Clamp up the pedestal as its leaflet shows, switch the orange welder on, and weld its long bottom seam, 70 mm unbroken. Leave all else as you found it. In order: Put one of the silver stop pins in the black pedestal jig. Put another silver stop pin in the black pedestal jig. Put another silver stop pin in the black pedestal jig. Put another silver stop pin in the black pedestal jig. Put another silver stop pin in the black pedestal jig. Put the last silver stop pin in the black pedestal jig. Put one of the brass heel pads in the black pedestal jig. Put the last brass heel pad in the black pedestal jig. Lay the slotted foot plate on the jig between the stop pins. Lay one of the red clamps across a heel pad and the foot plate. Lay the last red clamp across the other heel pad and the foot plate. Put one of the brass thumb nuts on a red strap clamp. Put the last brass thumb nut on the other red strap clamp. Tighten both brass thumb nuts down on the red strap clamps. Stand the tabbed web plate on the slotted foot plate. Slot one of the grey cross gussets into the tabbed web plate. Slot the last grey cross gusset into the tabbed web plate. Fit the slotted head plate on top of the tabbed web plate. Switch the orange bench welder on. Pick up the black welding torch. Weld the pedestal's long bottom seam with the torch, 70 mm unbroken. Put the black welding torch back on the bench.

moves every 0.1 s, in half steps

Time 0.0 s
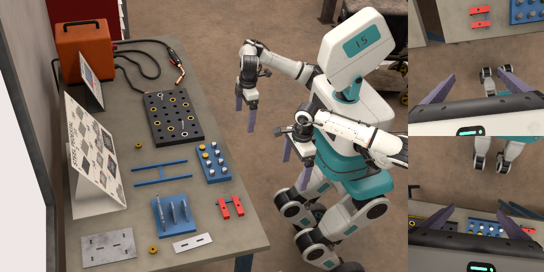C542 R550796599500600500527500404128e559757668 L586788517500600500473500596128e653727483

hold
R500496500 L500496500
R500484500e500484500 L500484500e500484500
R500468500e500466500 L500468500e500466500
R500454500e500456500 L500454500e500456500
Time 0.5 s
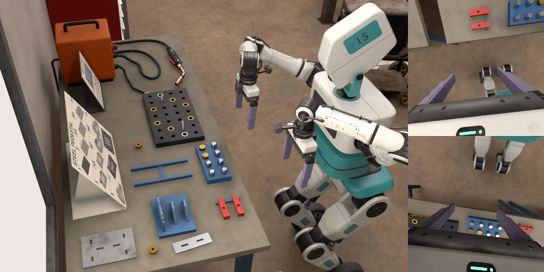C542 R550791599500600500528500404128e559753668 L586783517500600500473500596128e653723483

R500448500e502454498 L500448500e500454502
R500450500e502454498 L500450500e500456502
R500458500e500458500 L500458500e500460500
R500462500e500462500 L500462500e500460500
R500462500e500462500 L500462500e500460500
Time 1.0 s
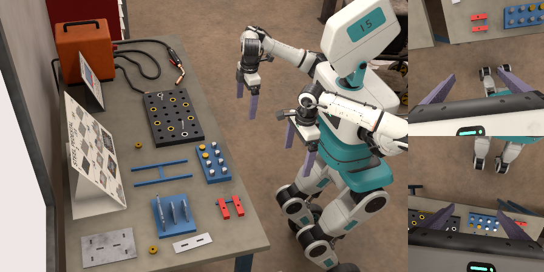C542 R550778599500600500528500404128e559741668 L586770517500600500473500596128e653712484

R500460500e500460500 L500460500e500460500
R500466500e500462502 L500466500e500462498
R500480500e499472504 L500480500e499470496
hold
hold
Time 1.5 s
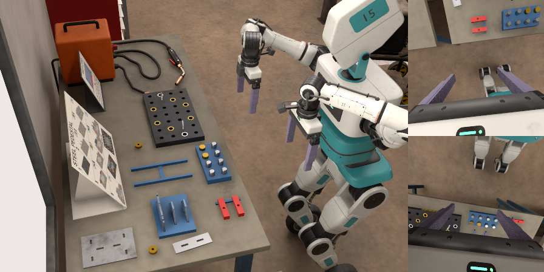C542 R550772599500600500527500404128e559733668 L586764517500600500473500596128e653703483

hold
hold
hold
B502500501
B510500505
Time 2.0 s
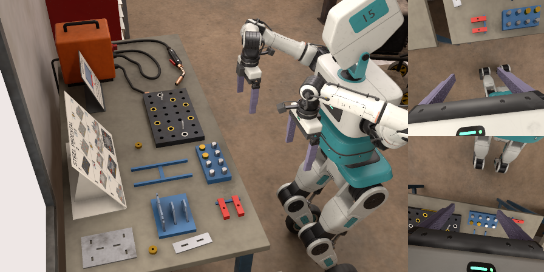C542 R549772599500600500528500404128e559733668 L586764517500600500472500596128e653703483

B522500510
B534500516
B545501520
B553501524
L500500498 B559502527
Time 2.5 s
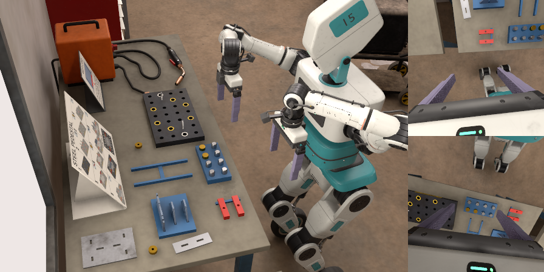C542 R528772584500600500535500406128e536733656 L570764505500600500465500594128e641703477

B562502529
R500500498 B563502529
B561501529
B558501527
B551501524
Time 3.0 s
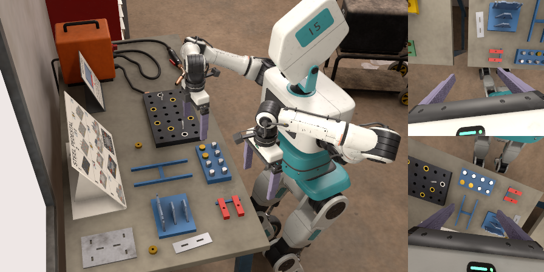C542 R498772559500600500545500411128e498733630 L549764485500600500455500590128e623703464

B543501520
B533501516
B522501510
B510500504
B501500496
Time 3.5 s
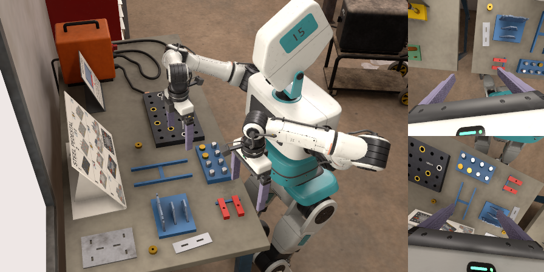C542 R487772548500600500548500412128e481733617 L541764476500600500452500588128e614703458

R503498504 B499500484
L500500502 B499500470
L494502501 B500500457
R498500502 B501500446
R501500504 B501500437
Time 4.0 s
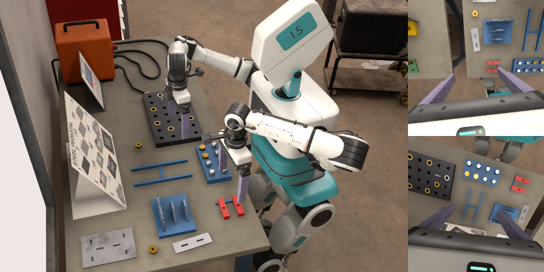C542 R486772565500600500534500406128e489733632 L527764486500600500466500594128e599703457

B501500431
B500500428
B500500427
B500500428
B500500433
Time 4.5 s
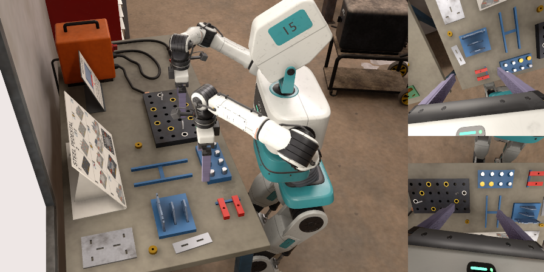C542 R488772595500600500507500400128e509733659 L506764508500600500493500600128e568703460

B500500440
B500500449
B500500460
B500500472
R500500498 B500500486
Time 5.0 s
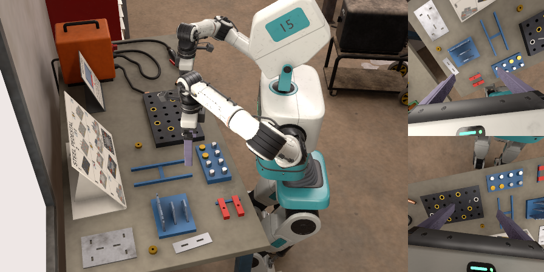C542 R493772612500600500492500400128e526733673 L497764523500600500508500600128e548703467

R497500496 L502500498
hold
hold
hold
hold
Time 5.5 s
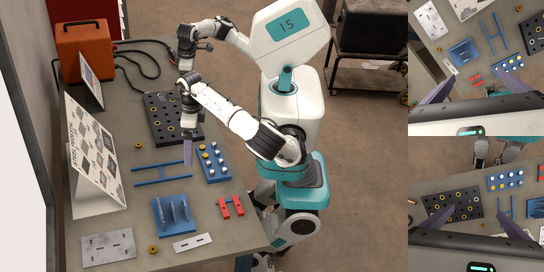C542 R493772612500600500492500400128e526733673 L497764522500600500508500600128e548703467

L500500498
L499498494500498500500
L500496488500496502500
L499496478498494502500
L500494470498492502500e521498491
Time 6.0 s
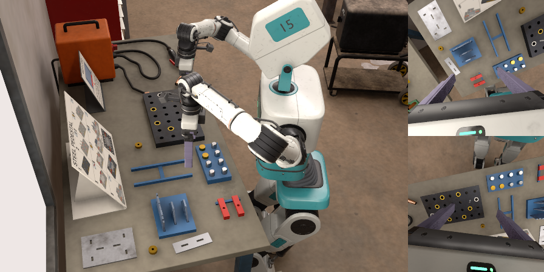C542 R493772612500600500492500400128e526733673 L497763519499600500505500600128e549704465

L501492462499490504500e531496488
L502490455499488504500e534500483
L505490447499486504500e536504481
L506490441499484506500e541508476
L509490438499484506500e545510475
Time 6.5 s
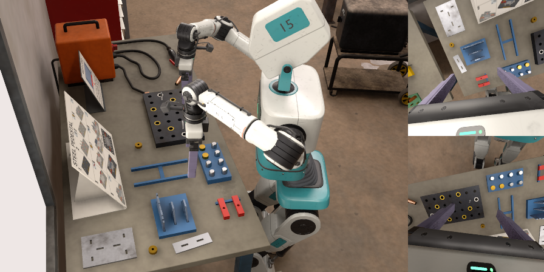C542 R493772612500600500492500400128e526733673 L498761505494600499492501600128e559705460

L513492436501484504500e545514475
L515498431501482504500e547520473
L519502431503482504500e548524471
L523506434505482503500e550530471
L526510438507482503500e548536471
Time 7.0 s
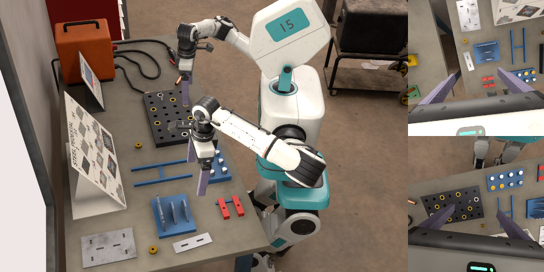C542 R493772612500600500492500400128e526733673 L503761486490599502475496597128e572711451

L526516442506484501500e542542470
L527524448508486499500e538546470
L526530456510488499500e535550473
L525534464510492499500e527554476
L521538475510496497500
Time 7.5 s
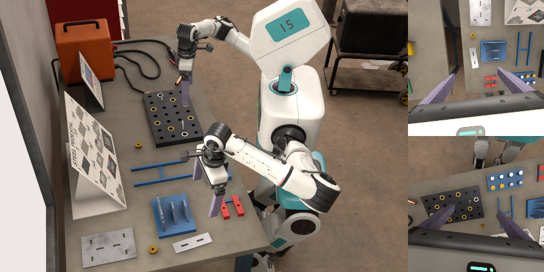C542 R493772612500600500492500400128e526733673 L509769474489599511465486593128e582726442

L516542484510498497500
L513544492510500497500e503560479
L508544501510504497500e493562481
L503542510509508495500e484556484
L500540516507510495500e476554487
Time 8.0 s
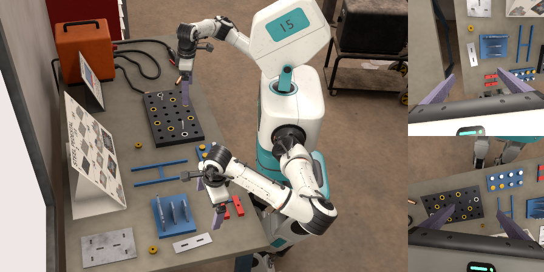C542 R493772612500600500492500400128e526733673 L512781474493598521468478592128e583742437

L497536523503512495500e470554488
L494532527502514498500e465544493
L492528529500516498500e461536495
L490524530500516498500e457530496
L488518528498516498500e456522500
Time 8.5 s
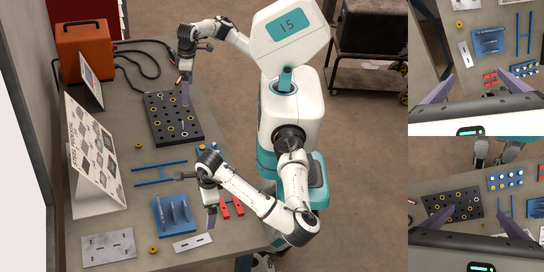C542 R493772612500600500492500400128e526733673 L510788481499597522480478596128e573753436

L490514528494518499500
L489512526492518499500
L489508524492516501500e458504506
Re502496502 L489504520490514501500e467494507
L490502518490514501500e469492508
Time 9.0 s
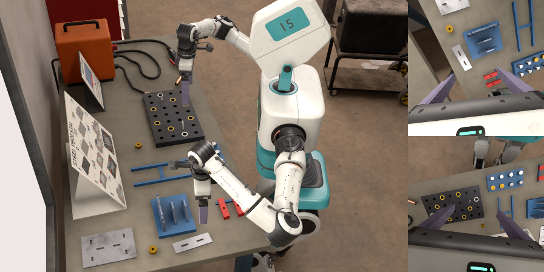C542 R493772612500600500492500400128e526733673 L507791488501599515495485599128e562756437

L490498516488514502500e467490511
L491498511488512502500e473488508
L493498509490510501500e477488507
L493496507490508501500e479488507
L495496505492506501500e485486506
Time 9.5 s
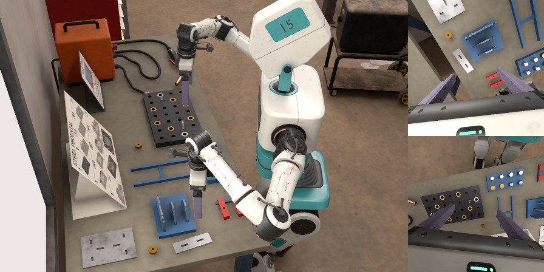C542 R493772612500600500492500400128e526733673 L505790491501600504505496600128e554753439

L496498503492506501500
L496498503
L498498500496502501500
hold
hold
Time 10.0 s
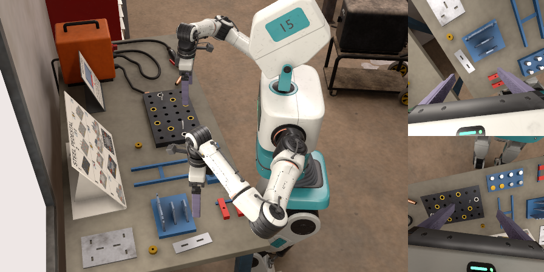C542 R493772612500600500492500400128e526733673 L504790491500600500508500600128e552751440

R522528485500528500460e511486509
R544556468500556500460e520470511
R554564464500566500460e515476506
R554564464500568500460
R552564464498568500460
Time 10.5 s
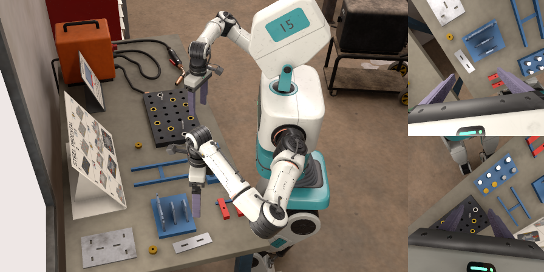C542 R504787603499600501442500418063e529728674 L504790491500600500508500600128e552751440

R552564464498568498467
R552562464498568498500
R550560465500566498500
R542554472500562500500
R533548477498554500500
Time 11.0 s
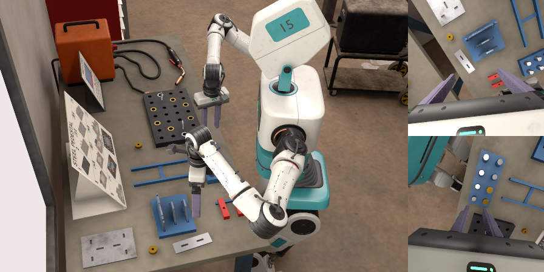C542 R517803594500600501406500466040e525729669 L504790491500600500508500600128e552751440

R524548483498532500500
R516550488
R509532495
R504510499
R500500500
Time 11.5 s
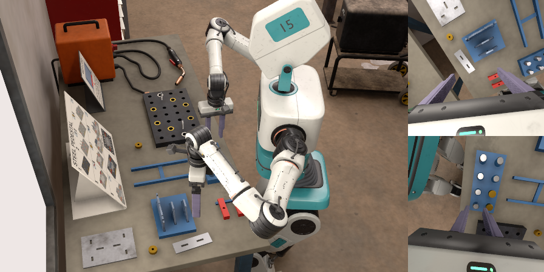C542 R520812592500600500403500475040e523732666 L504790491500600500508500600128e552751440

hold
hold
hold
R500516500500500498500
R502534500
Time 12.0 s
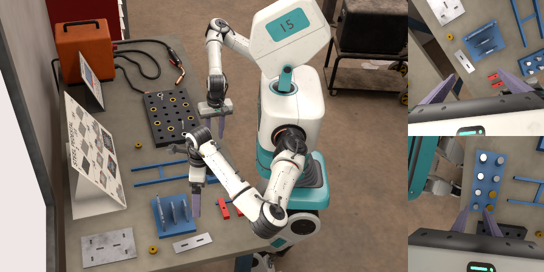C542 R520814592501600500403501475040e522733666 L504790491500600500508500600128e552751440

R502540500
R500536500
R500536500
R500534500
R500520500
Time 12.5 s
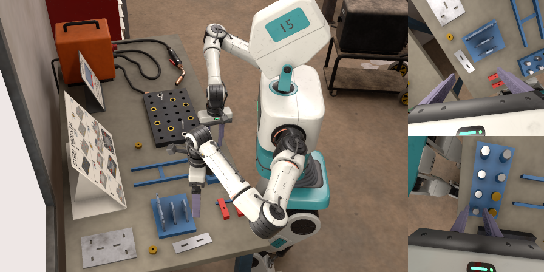C542 R520824592501600500403501475040e520738665 L504790491500600500508500600128e552751440

R500506500
hold
R500500500500502500500
hold
hold
